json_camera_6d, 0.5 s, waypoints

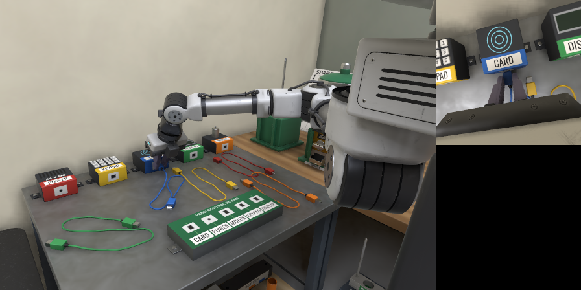R -178 58 946, -31 69 65, 78 -20 59, 18. Base. Camera 1286, 3 -93 -36
{"arm": {"position": [-0.178, 0.058, 0.946], "rotation": [-0.540, -0.693, 0.477, 0.782, -0.205, 0.588], "gripper": 0.018}, "base": [0.000, 0.000, 0.000]}

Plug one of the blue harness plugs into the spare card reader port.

{"arm": {"position": [-0.185, 0.056, 0.953], "rotation": [-0.533, -0.706, 0.466, 0.783, -0.204, 0.587], "gripper": 0.000}, "base": [0.000, 0.000, 0.000]}
